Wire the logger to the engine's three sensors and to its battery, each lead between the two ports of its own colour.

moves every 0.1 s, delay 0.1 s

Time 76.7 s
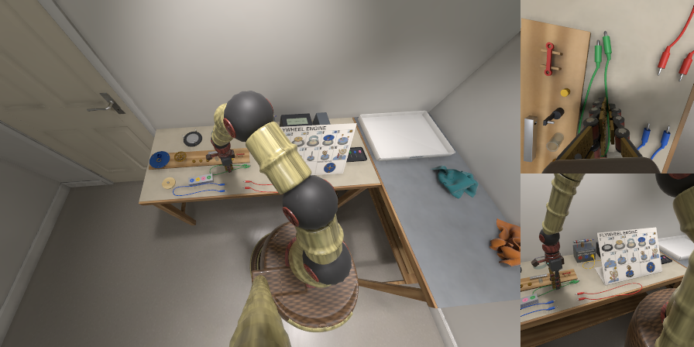C563 R461727372500600499531499405003e500574321

hold
hold
hold
hold
R498497496
R495496492
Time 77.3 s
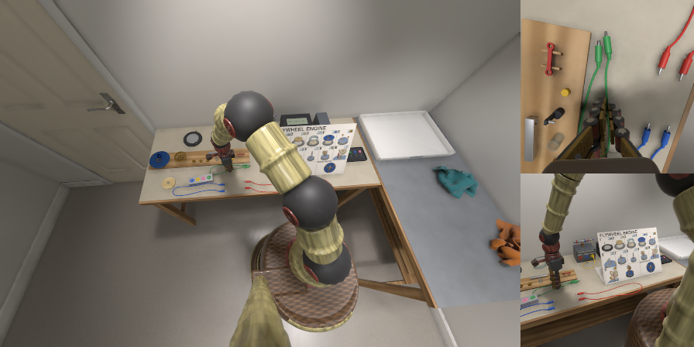C563 R461727372500600499531499405002e500574320

R491496488
R488496484
R486497481
R486498480
R487500482
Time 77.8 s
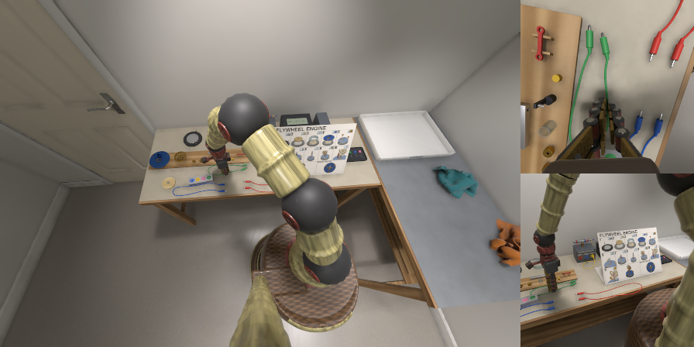C563 R455726365500600500531500405002e496572316

R488501484
R492501488
R495501492500500500512
hold
R500499498
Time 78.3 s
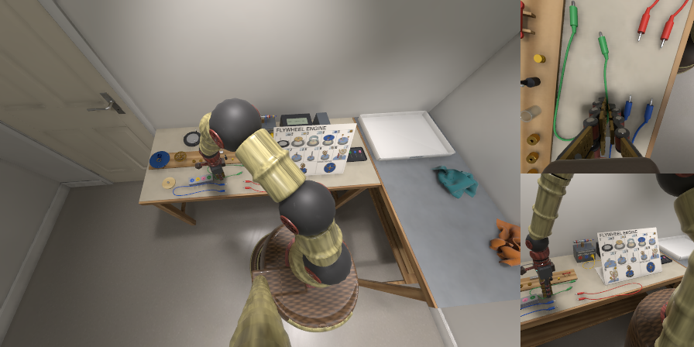C563 R450728359500600500531500405002e493573313

hold
hold
hold
R501497499
R501495499
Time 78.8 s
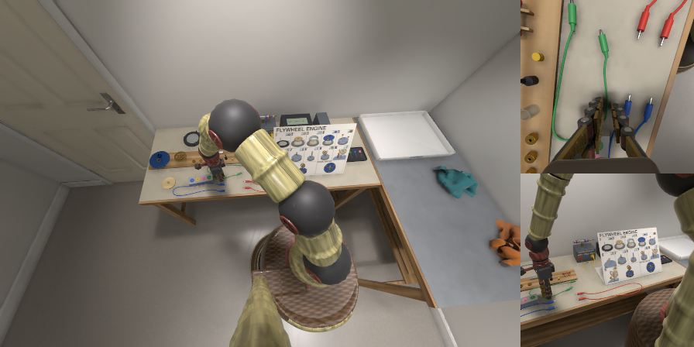C563 R450728359500600500531500405015e493573313

R501492499
R503491501500499500500
R506491503500498500511
R514492507500495500500
R521492511500493500500
